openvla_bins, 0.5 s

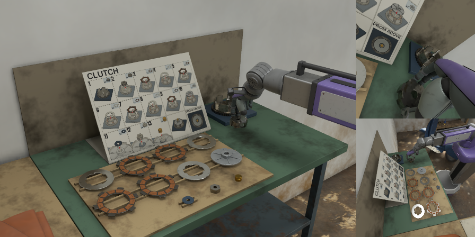R 212 3 1322, -1 90 44, -19 -43 88, 50, tips 15 13 123, 24 78 123, 5 79 123, -8 29 64, -17 31 56. Base. Camera 656, 1 -90 -44

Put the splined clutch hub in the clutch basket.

124 62 188 125 135 134 97 128 128 128 128 128 128 128 128 128 128 128 128 128 128 128 128 128 128
